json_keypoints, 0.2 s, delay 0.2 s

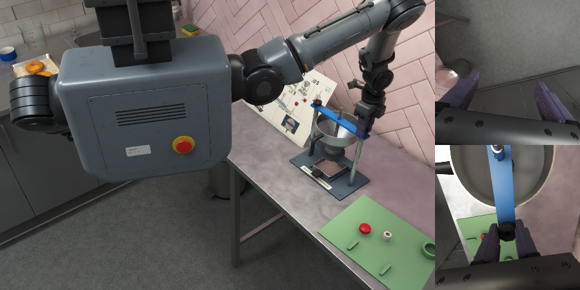R 228 -667 277, 0 0 -100, 52 -86 0, 29. L 636 204 232, 0 0 -100, 0 100 0, 94. Base. Camera -749 -36 1159, 75 -10 -66, -17 -99 -3
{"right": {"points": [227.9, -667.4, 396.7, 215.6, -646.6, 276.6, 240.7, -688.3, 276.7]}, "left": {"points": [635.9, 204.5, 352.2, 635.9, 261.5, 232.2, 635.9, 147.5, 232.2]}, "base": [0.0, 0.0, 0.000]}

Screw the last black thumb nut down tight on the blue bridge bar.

{"right": {"points": [228.1, -667.4, 396.6, 231.4, -657.9, 276.6, 225.0, -677.1, 276.6]}, "left": {"points": [635.7, 204.7, 352.0, 635.8, 261.7, 232.0, 635.8, 147.7, 232.0]}, "base": [0.1, 0.1, 0.000]}
